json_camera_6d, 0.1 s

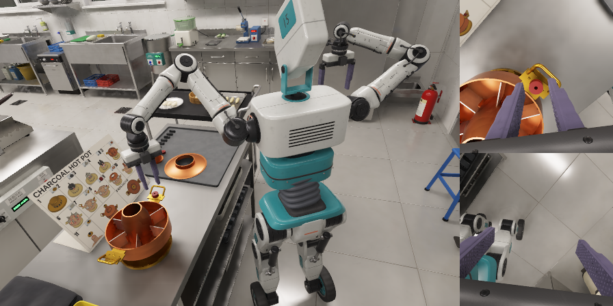R 493 -305 1301, 8 82 57, 97 -20 16, 128. L -301 117 1054, 8 82 57, 81 -39 45, 37. Base. Camera 859, -8 -82 -57
{"right": {"position": [0.493, -0.305, 1.301], "rotation": [-0.243, -0.537, 0.808, 0.967, -0.204, 0.155], "gripper": 0.128}, "left": {"position": [-0.301, 0.117, 1.054], "rotation": [-0.585, -0.421, 0.693, 0.807, -0.386, 0.447], "gripper": 0.037}, "base": [0.000, 0.000, 0.000]}

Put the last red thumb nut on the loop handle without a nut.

{"right": {"position": [0.493, -0.305, 1.302], "rotation": [-0.243, -0.537, 0.808, 0.967, -0.203, 0.155], "gripper": 0.128}, "left": {"position": [-0.310, 0.082, 1.084], "rotation": [-0.730, -0.337, 0.595, 0.678, -0.463, 0.570], "gripper": 0.041}, "base": [0.000, 0.000, 0.000]}
